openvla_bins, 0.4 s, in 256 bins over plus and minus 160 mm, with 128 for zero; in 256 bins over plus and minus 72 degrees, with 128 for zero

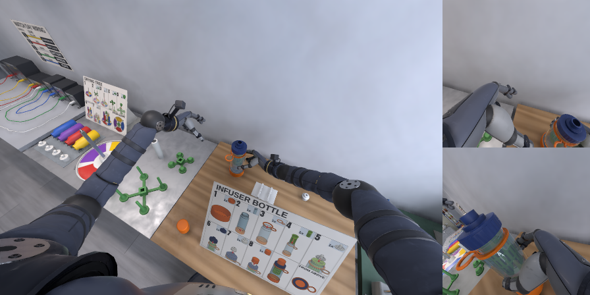R 90 64 818, -92 23 31, 3 -75 66, 62, tips 15 7 125, 23 85 125, 6 84 125, -10 43 56, -22 42 51. L -84 -78 704, 66 46 59, 7 75 -65, 96, tips 15 8 124, 24 -103 125, 6 -102 125, -10 -41 66, -21 -39 60. Base. Camera 752, 0 -66 -75

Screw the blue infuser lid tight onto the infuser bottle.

128 128 128 128 128 128 127 128 128 128 128 128 128 128 128 128 128 128 128 128 128 128 167 132 122 127 116 141 185 128 113 129 127 136 129 128 136 128 128 128 126 128 128 127 128 128 128
